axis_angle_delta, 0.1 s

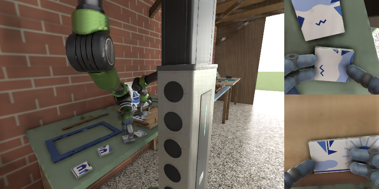R 307 -246 24, 0 0 -100, 0 100 0, 49, tips 0 -32 129, 12 34 132, -12 34 132. L 161 64 10, 0 0 -100, -88 47 0, 42, tips 0 29 129, 12 -30 131, -12 -30 131. Base. Camera -294 455 358, 65 -73 -21, -75 -66 -3

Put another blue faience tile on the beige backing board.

right position: -0.1 -0.2 2.3; rotation: 0.01 0.03 -1.00 1.2; gripper: 5.0; index: 0.0 -0.1 0.0; middle: 0.0 0.1 0.0
left position: 0.0 0.0 2.0; gripper: 2.7; thumb: 0.0 -1.9 -0.9; index: 0.0 1.5 -0.6; middle: 0.0 1.5 -0.6
base: 0.0 0.0 0.0
